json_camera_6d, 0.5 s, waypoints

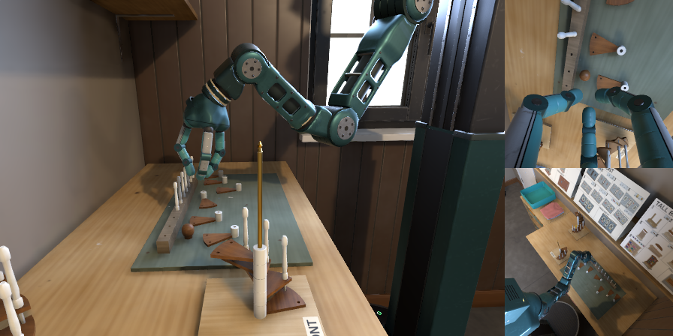R -113 6 623, -16 97 18, 96 19 -18, 20, tips 0 -18 152, 16 9 152, -16 9 152. Base. Camera 337, -1 -96 -28
{"arm": {"position": [-0.113, 0.006, 0.623], "rotation": [0.215, -0.146, 0.966, 0.963, 0.194, -0.185], "gripper": 0.020, "thumb": [0.000, -0.018, 0.152], "index": [0.016, 0.009, 0.152], "middle": [-0.016, 0.009, 0.152]}, "base": [0.000, 0.000, 0.000]}

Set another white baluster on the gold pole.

{"arm": {"position": [-0.185, 0.013, 0.687], "rotation": [0.180, -0.281, 0.943, 0.984, 0.042, -0.176], "gripper": 0.020, "thumb": [0.000, -0.018, 0.152], "index": [0.016, 0.009, 0.152], "middle": [-0.016, 0.009, 0.152]}, "base": [0.000, 0.000, 0.000]}
